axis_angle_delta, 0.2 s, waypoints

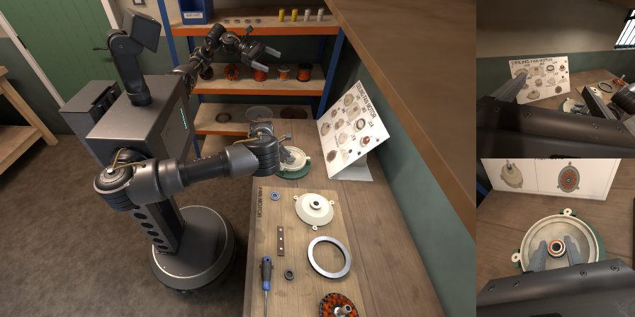R 563 176 858, 66 33 -67, 44 -90 0, 34. L 454 394 1206, 89 -40 -22, -43 -89 -13, 110. Base. Camera 421 -573 1628, -10 68 -73, 99 10 -4

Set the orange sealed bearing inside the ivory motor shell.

right position: -0.1 0.0 0.0; gripper: 0.0
left position: 0.0 0.0 0.0
